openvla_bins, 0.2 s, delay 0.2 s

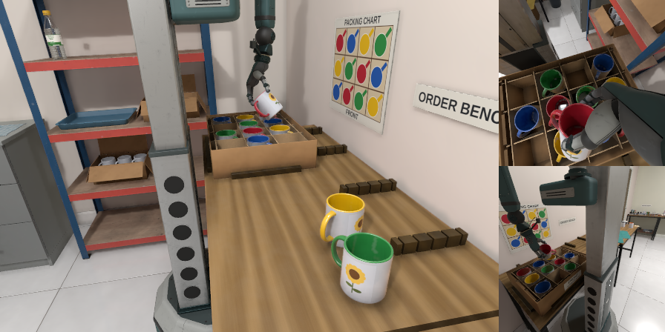R 43 -274 1168, 29 90 -34, -60 44 67, 73, tips 15 4 125, 21 91 126, 5 93 125. Base. Camera 442, -5 -91 -41

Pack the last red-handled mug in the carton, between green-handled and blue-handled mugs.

118 127 131 122 99 127 154 128 128 128 128 128 128 128 128 128 128 128 128
